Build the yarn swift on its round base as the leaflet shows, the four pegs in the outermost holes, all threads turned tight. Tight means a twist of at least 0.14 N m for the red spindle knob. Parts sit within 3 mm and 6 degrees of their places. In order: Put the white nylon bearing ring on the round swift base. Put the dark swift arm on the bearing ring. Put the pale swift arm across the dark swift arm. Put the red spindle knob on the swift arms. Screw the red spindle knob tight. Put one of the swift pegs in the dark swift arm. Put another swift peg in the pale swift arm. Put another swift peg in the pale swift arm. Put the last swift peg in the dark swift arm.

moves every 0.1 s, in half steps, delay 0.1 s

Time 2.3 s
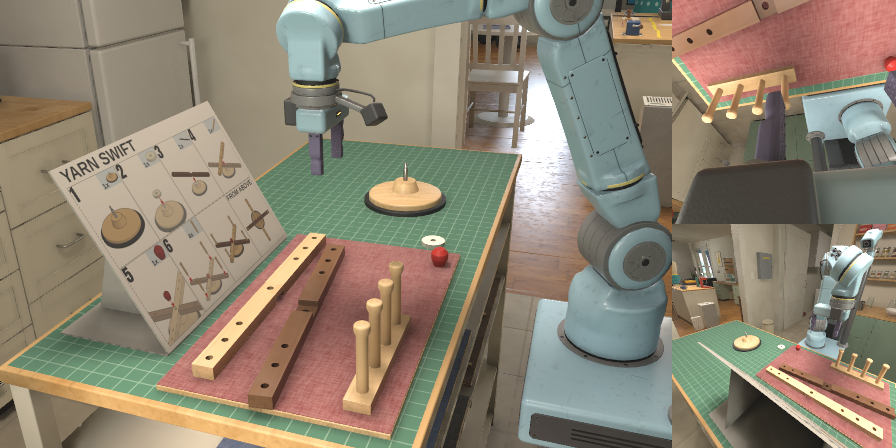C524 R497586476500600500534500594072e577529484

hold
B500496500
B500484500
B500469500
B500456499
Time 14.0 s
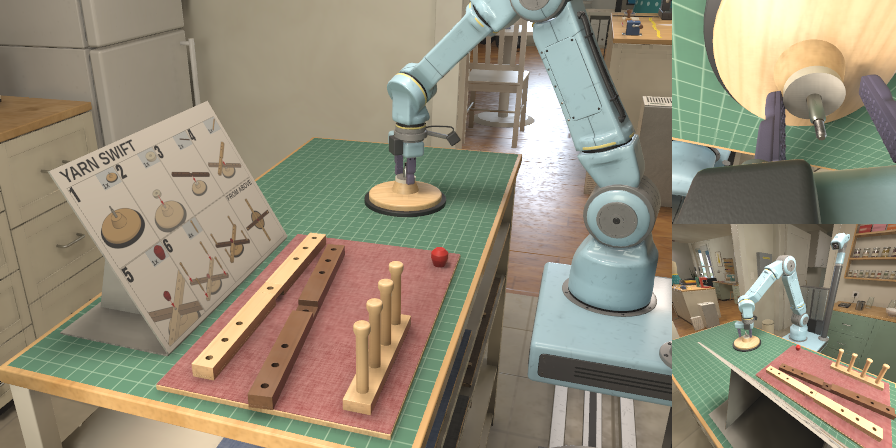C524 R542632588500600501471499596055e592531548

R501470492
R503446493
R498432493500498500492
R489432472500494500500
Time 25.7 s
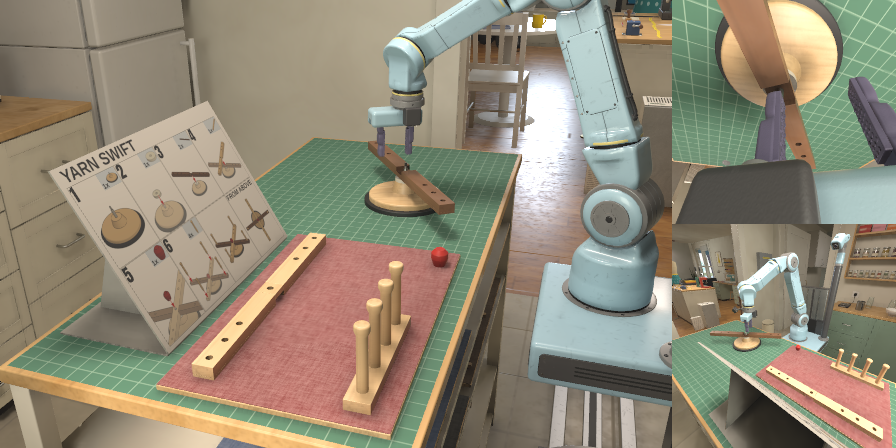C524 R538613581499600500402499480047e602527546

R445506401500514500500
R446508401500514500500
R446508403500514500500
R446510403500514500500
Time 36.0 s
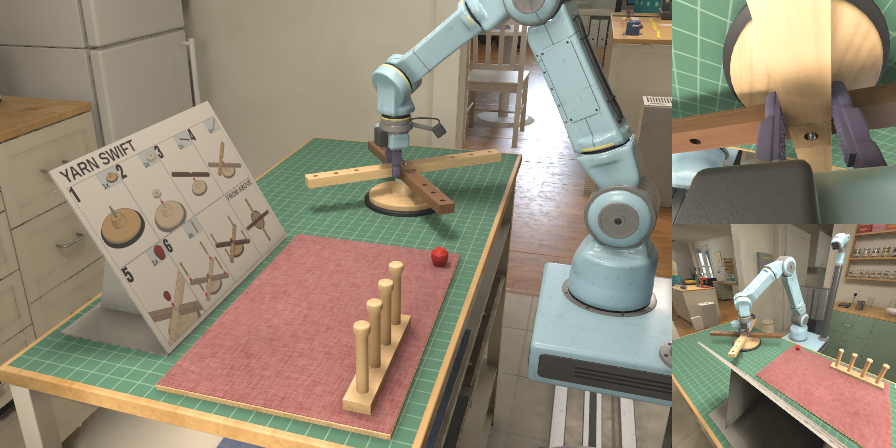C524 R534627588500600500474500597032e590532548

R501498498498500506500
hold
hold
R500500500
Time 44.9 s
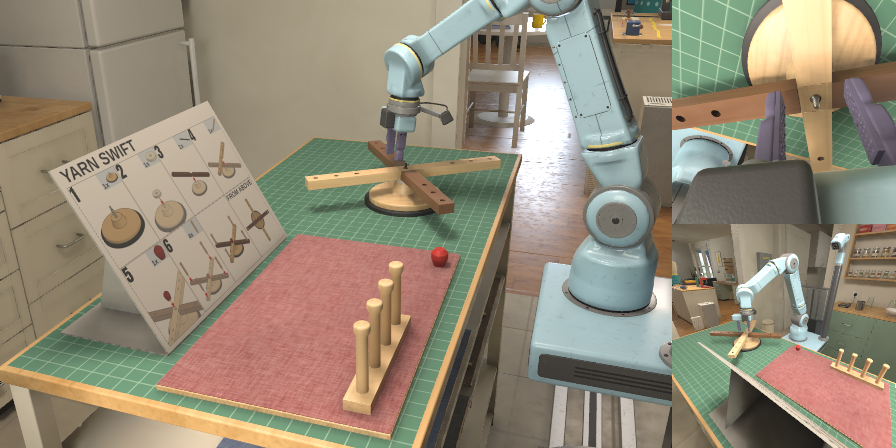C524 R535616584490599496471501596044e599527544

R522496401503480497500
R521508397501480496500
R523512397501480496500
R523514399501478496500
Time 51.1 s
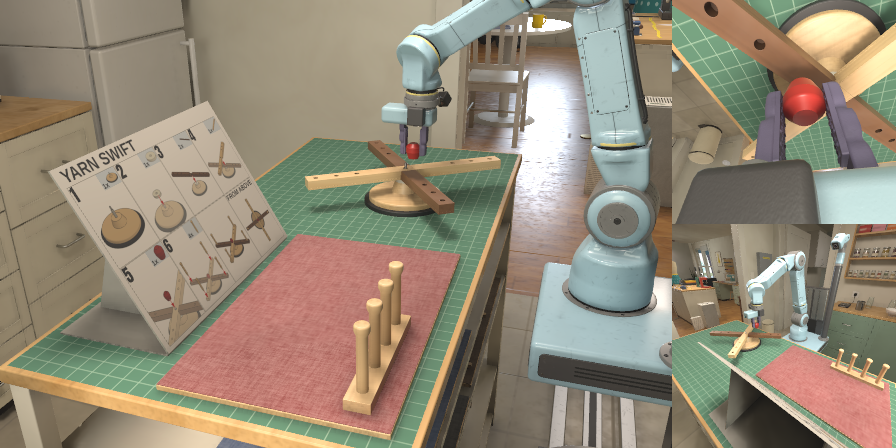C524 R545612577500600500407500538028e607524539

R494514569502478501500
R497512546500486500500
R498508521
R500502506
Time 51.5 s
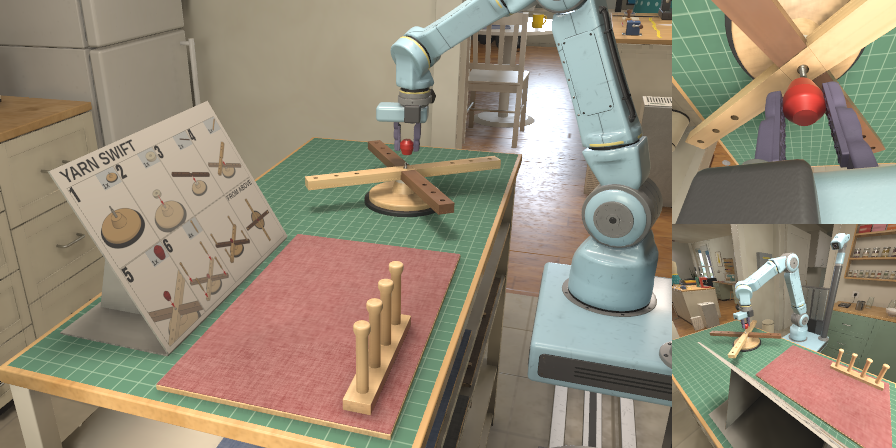C524 R544615592501600500402500522028e601527547

hold
hold
hold
R500504500
R500508500
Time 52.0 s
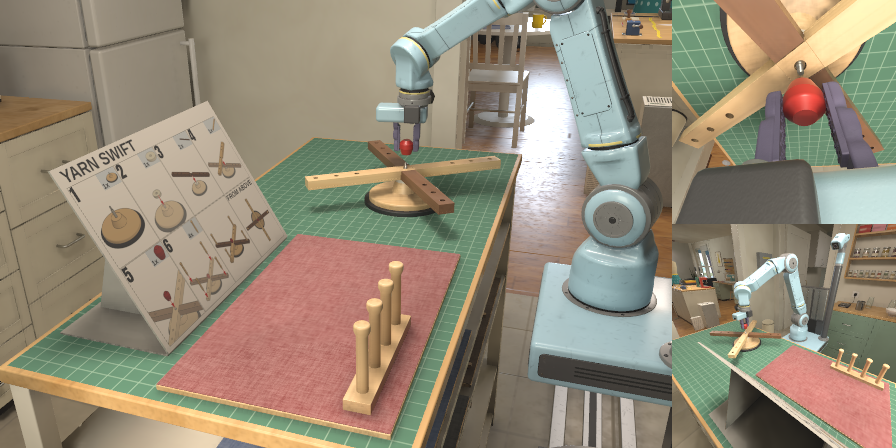C524 R544615593500600500402500522028e601528547

R500510500
R500510500
R499512502
R499512502
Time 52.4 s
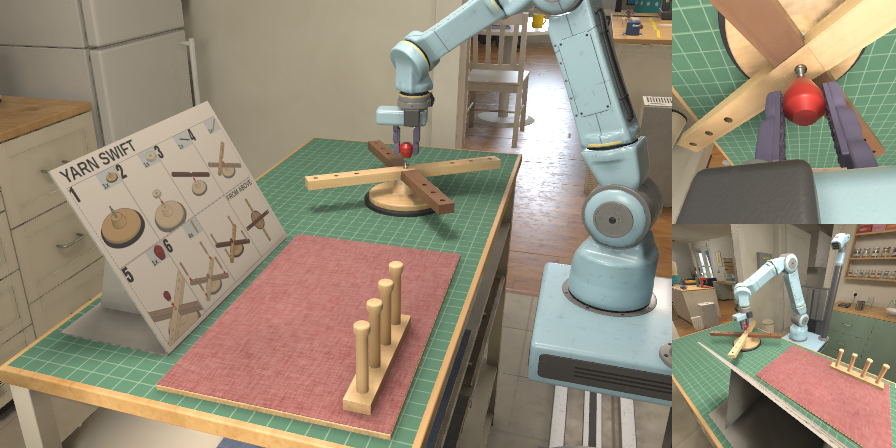C524 R544617593500600500402500522028e600528548

R500510500
R500510500
R500510500
R500510500
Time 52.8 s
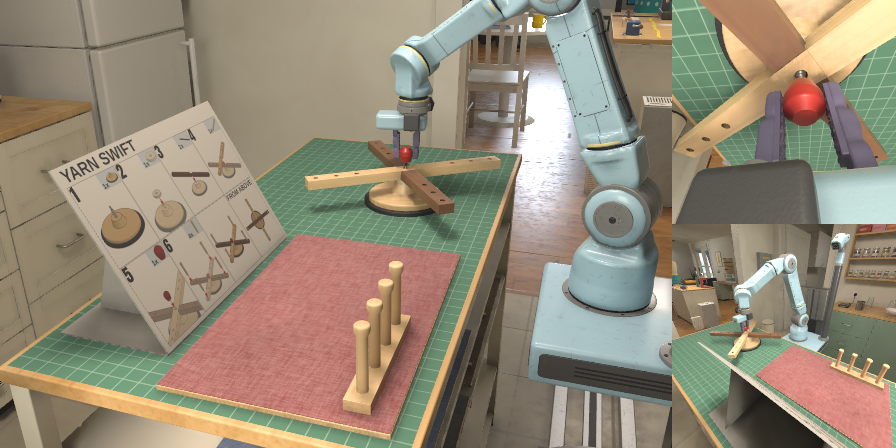C524 R544619593500600500402500522028e599528549

R500512500
R500516500
R500500500
hold
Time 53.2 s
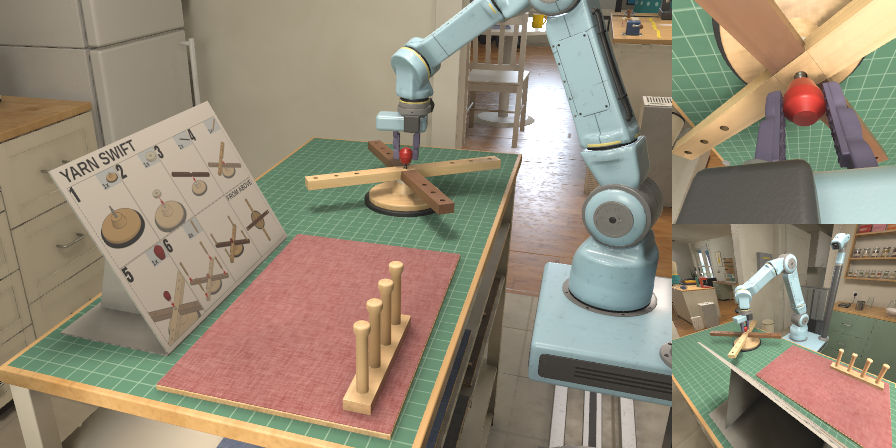C524 R544620593499600501402499522028e599528549

hold
hold
hold
hold
R498498499504498500500
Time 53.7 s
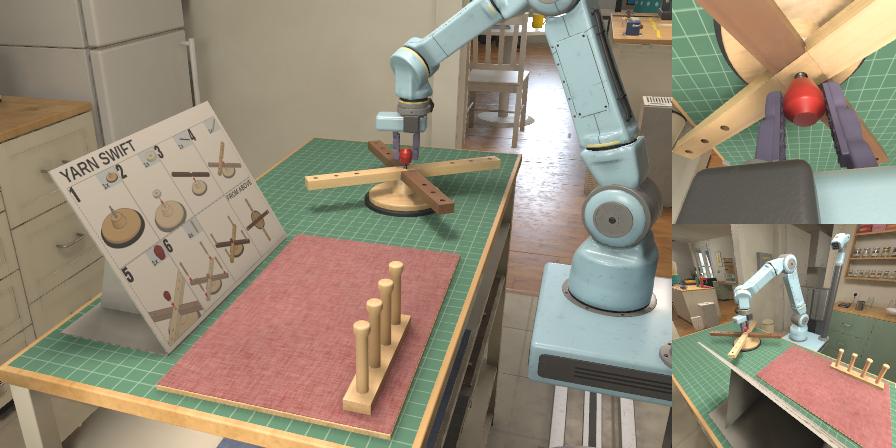C524 R544620593500600500402500522028e599529549

R498496499509498499500
R500496500510500497500
R500500500509500499500
R500504500
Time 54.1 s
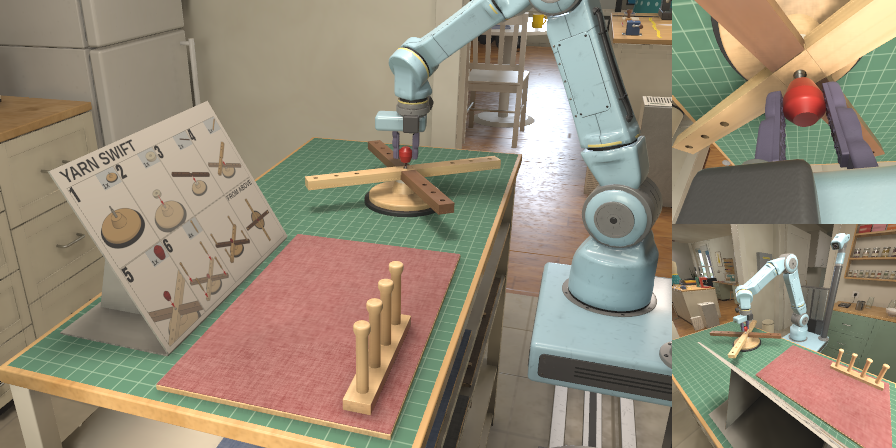C524 R544619593502600506402500521028e599528547

R501508498503500499500
R500510500
R500512500
R500508500
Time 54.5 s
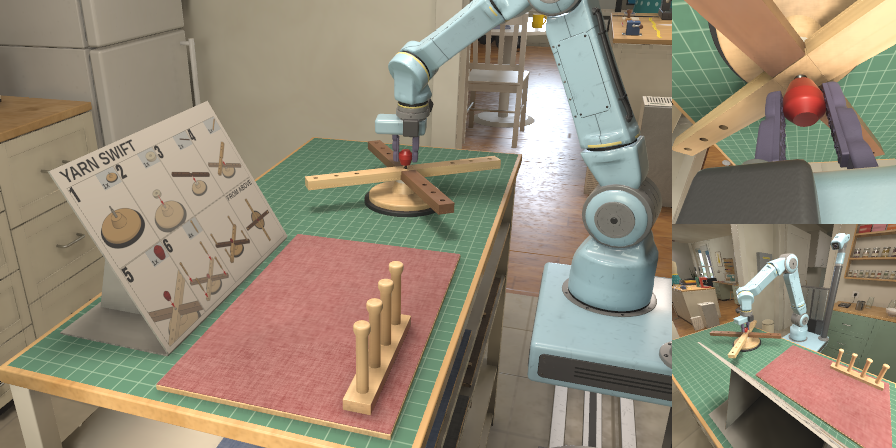C524 R544621593502600508402500521028e599528547

hold
hold
R498502499500514500500
R499502497502534501500
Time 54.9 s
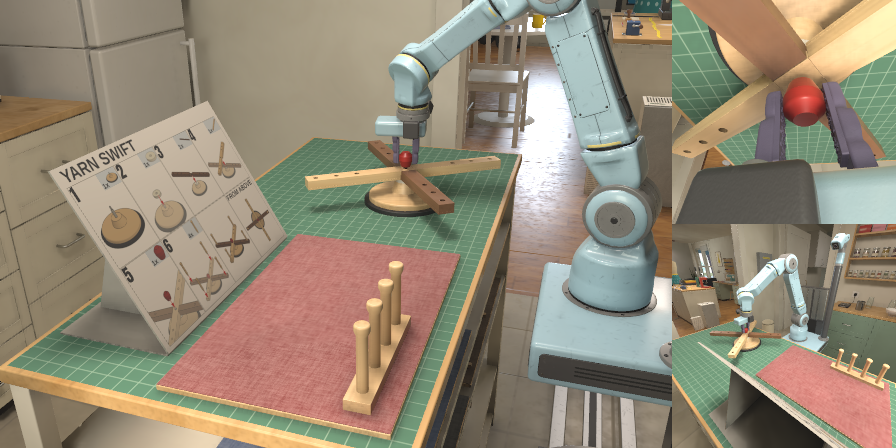C524 R544622593502600508402500522028e598528547

R496502494502556501500
R494502493500572500500
R494502493500578500500
R491502494500582500500
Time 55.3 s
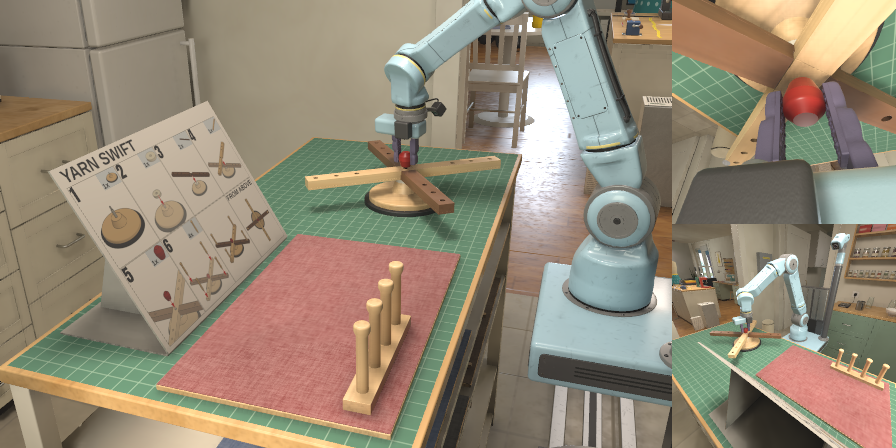C524 R543622592506600507422500562028e596529546

R491502494500584500500
R491502496500582500500
R490504498500580500500
R490504498500582500500
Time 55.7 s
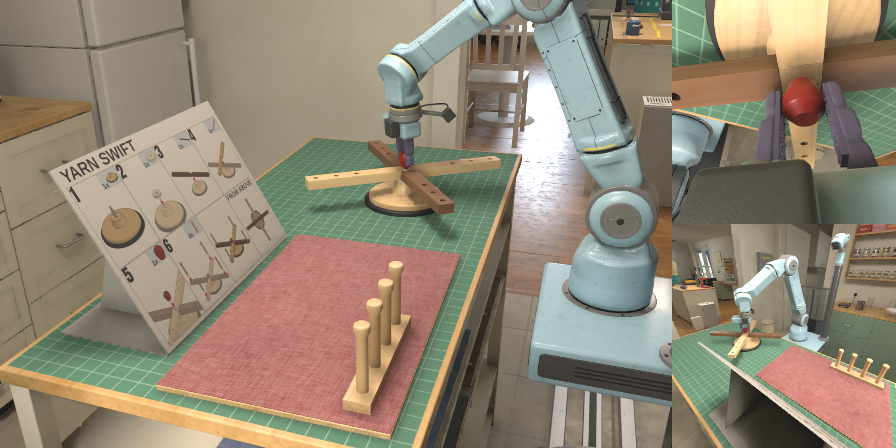C524 R541622590509600502472500596028e592530545

R489504500500582500500
R488504502500582500500
R490504503500582500500
R490504505500582500500
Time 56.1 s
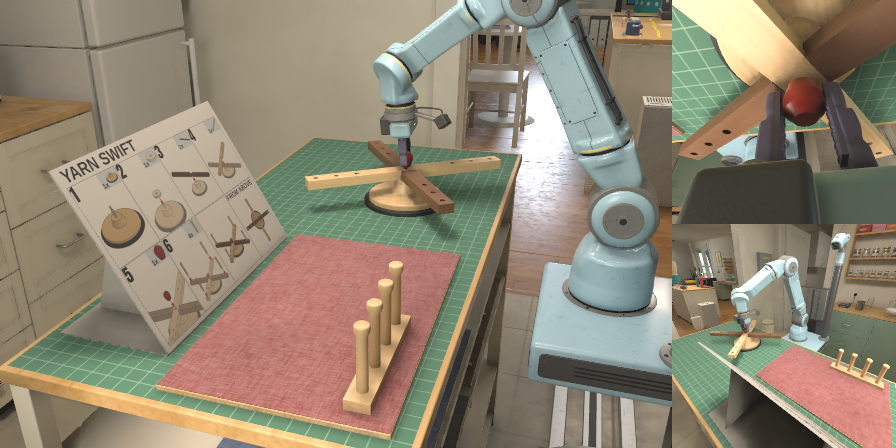C524 R539622590509600497534500594028e588532544

R491504505500582500500
R493504506500578500500e480508492
R495504507500562500500
R496504505500544500500
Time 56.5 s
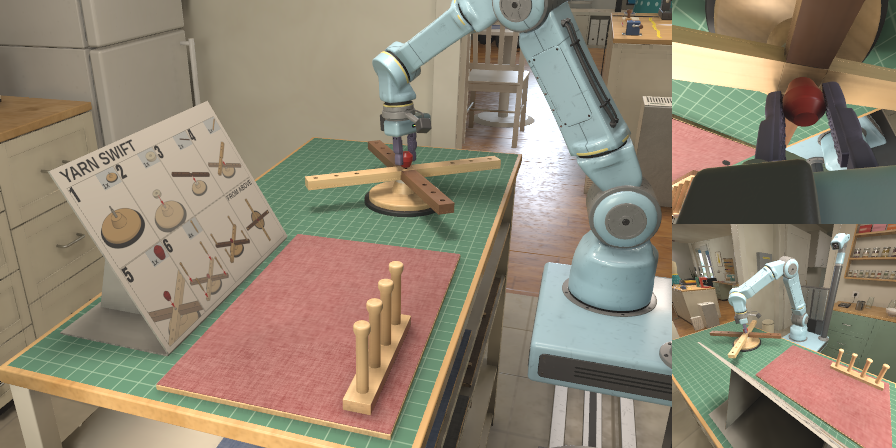C524 R538622592505600492580500560028e585533543

R499504502500524500500
hold
R500504500
hold
R500500500
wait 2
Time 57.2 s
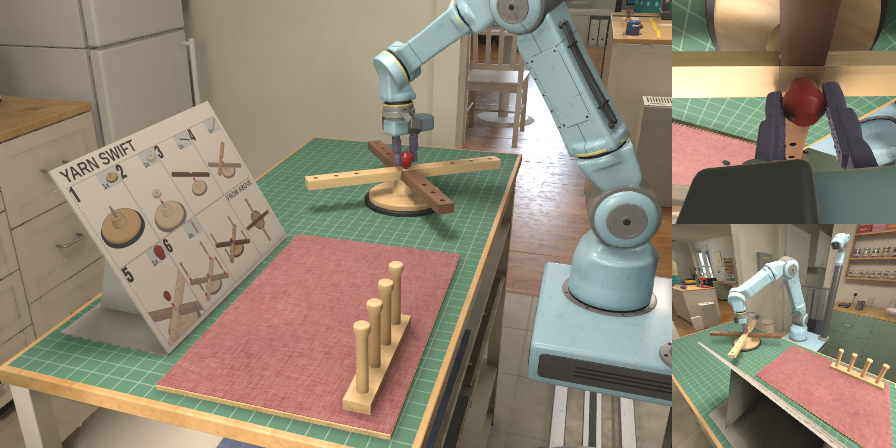C524 R537622592504600492588500547028e583534542

hold
R500500500500500500510
R500500500500500500509
hold
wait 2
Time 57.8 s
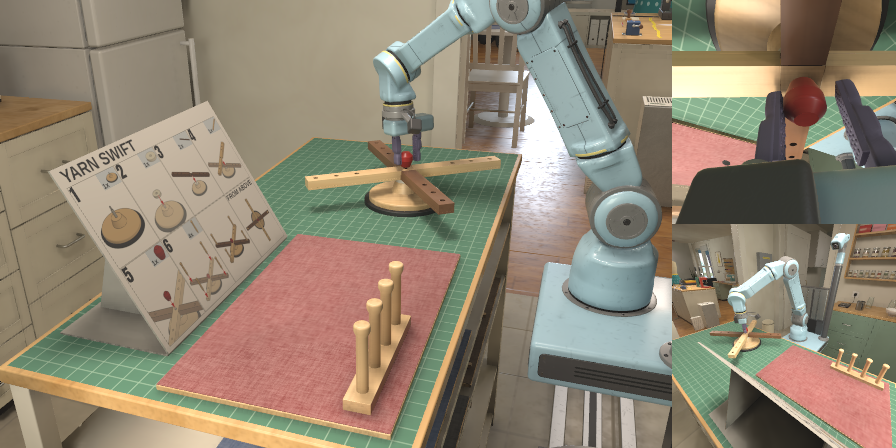C524 R537622592504600492588500547037e583534542

R499500497500486500500
R498502493500466500500
R502502490500442500500
R506500490501422503500
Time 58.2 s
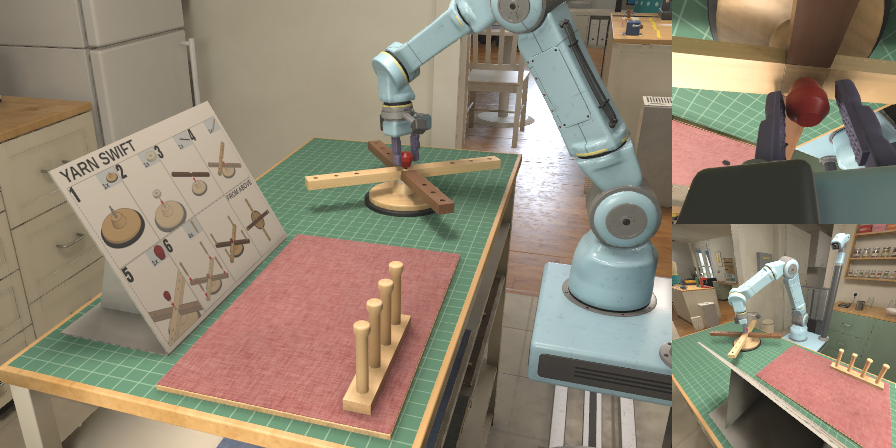C524 R537622591505600493578500562037e584533543

R511498494501412503500
R513498494501408503500
R512500496501408503500
R513500499500406504500
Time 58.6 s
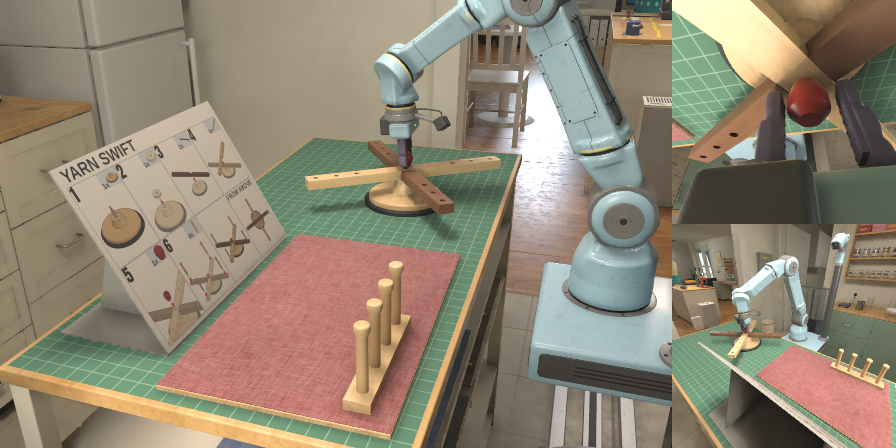C524 R539622589507600498522501598037e588531544

R514500501500410504500
R514500503499408504500
R513500505499410504500
R512500509499408504500
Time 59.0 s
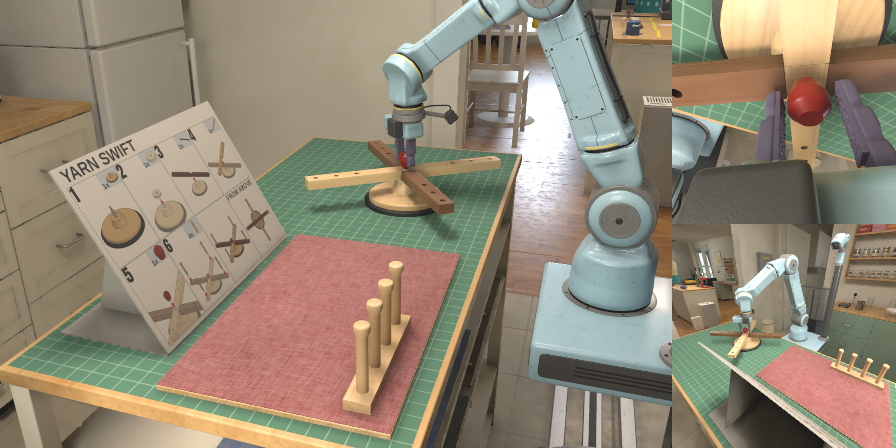C524 R542622590504600501454501589037e594529545

R511498511497408503500
R508500512497408503500
R506500513497410501500
R504500512497410501500
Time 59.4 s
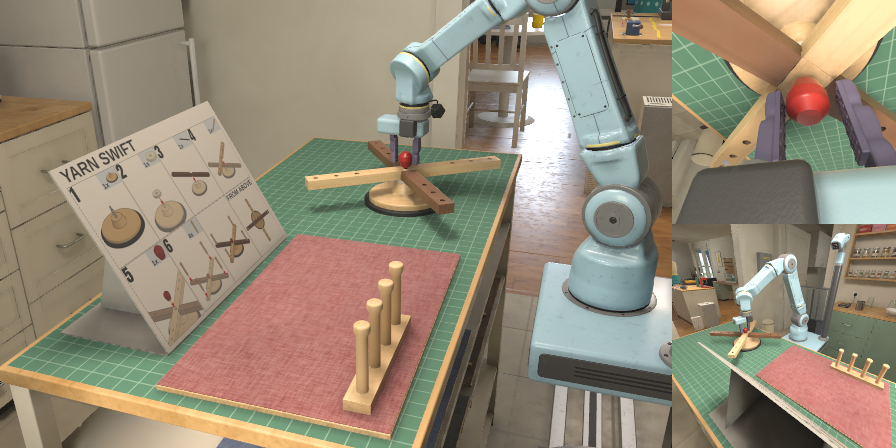C524 R544622592501600501408500538037e598528548

R498500510497426501500
R495500507497446501481
R497500503498470499500
R499500504500490500500
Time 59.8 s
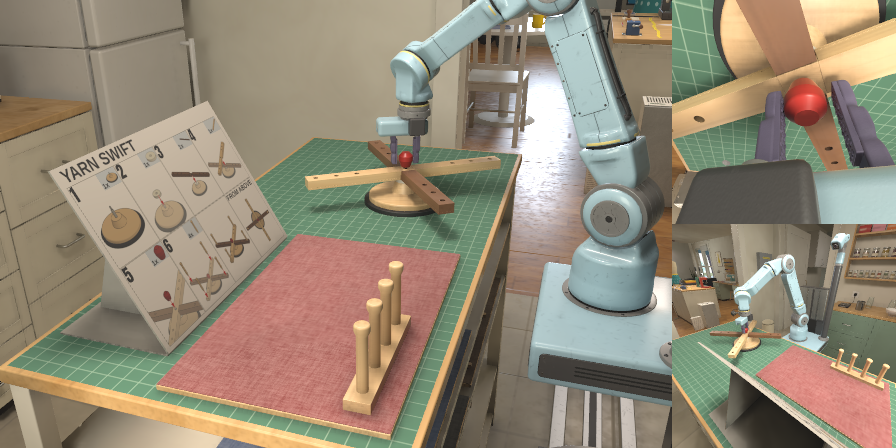C524 R544622594500600499401500489030e599529552

hold
R499500502500502500500
R500500500500518500500
R499500497500540500500
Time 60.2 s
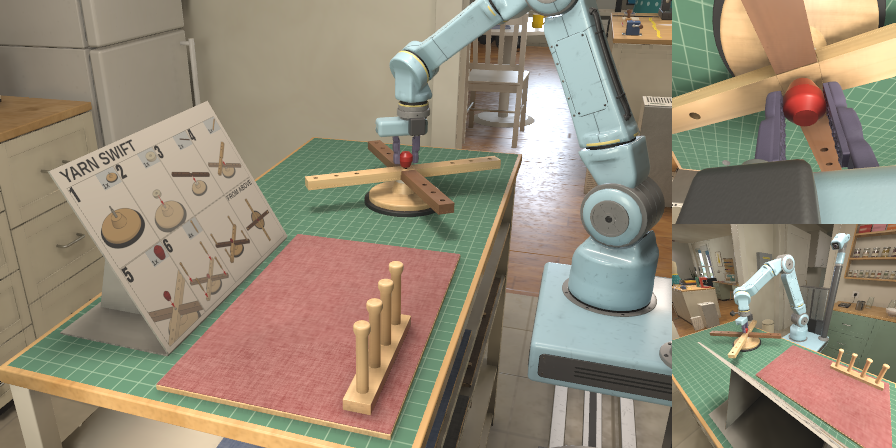C524 R544622594500600499401500487029e599529552

R498500493500566500500
R497500490502588501500
R495500491502598501500e485500477
R493500491500602500500
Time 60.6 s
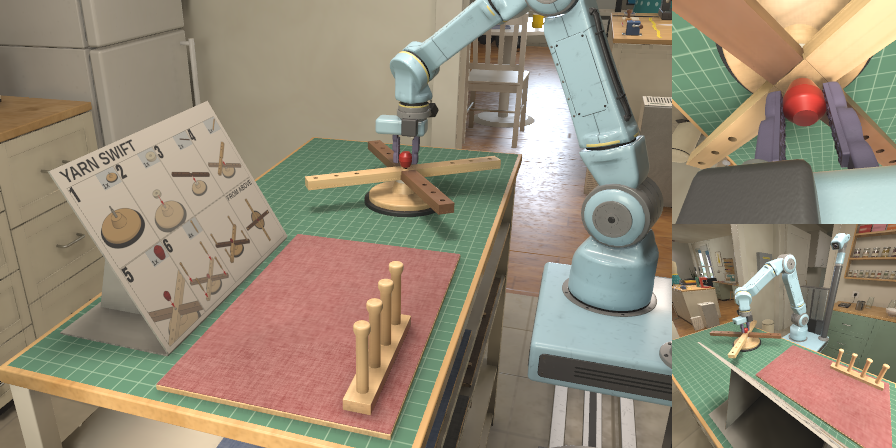C524 R544622592500600499409500541029e598529550

R490500492500602500500
R490502494500604500500
R489502496501604498500
R487502499501606498500
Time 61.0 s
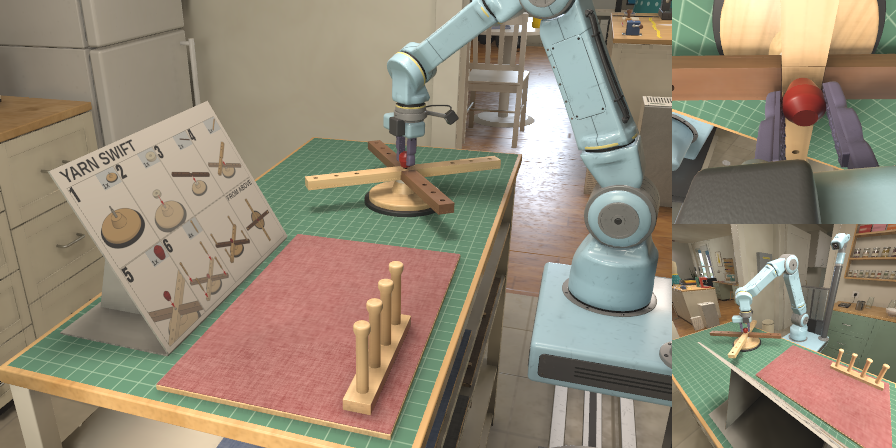C524 R542622590500600499463500593029e595529546

R487502501500606500500
R488502504500606500500
R487502506500610500500
R491502507500610500500
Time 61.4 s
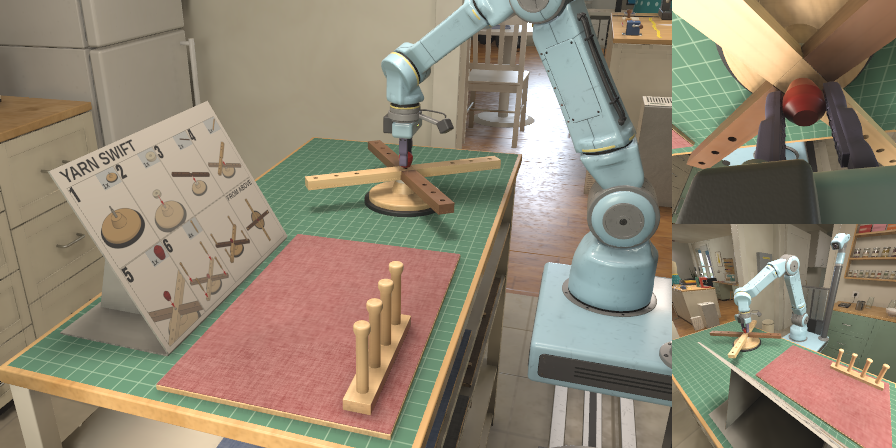C524 R539622591500600500542500591029e591530543

R492502510500610500500
R494502510500612500500
R496502511498610499500e469512481
R499502513498612499500
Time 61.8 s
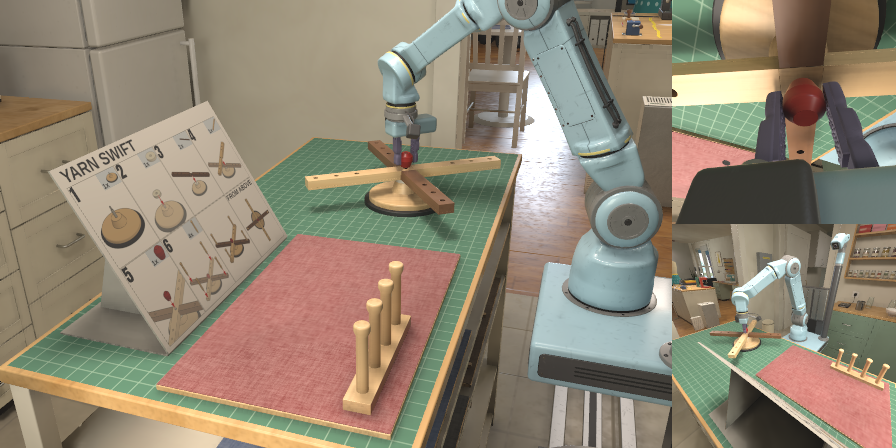C524 R537622593500600500595500530029e586532540

R502502512501612498500
R504502512501610498500
R507502509500608500500
R508502507500610500500
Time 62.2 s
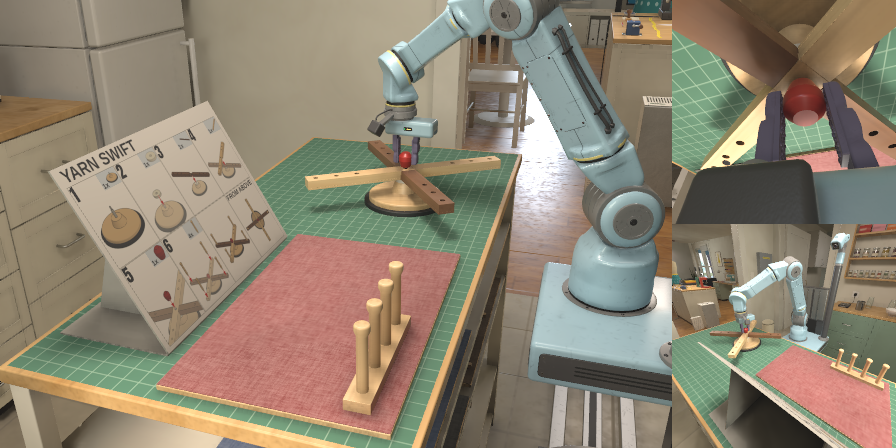C524 R537622596500600500586500449029e580535536

R510502506498610499500
R511502504500610500500
R513502501500612500500e462524466
R512502498500610500500
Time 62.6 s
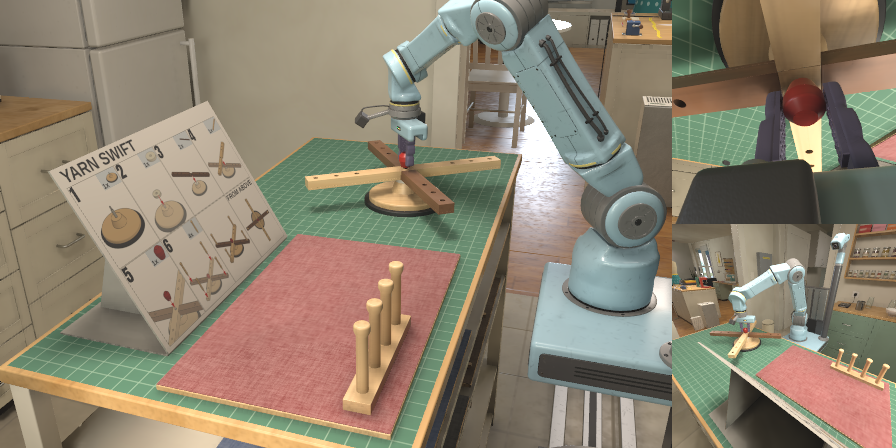C524 R540622597500600500519500402029e573538531

R510502495501608498500
R511502494500608500500
R509502493500602500500
R506502491500578500500
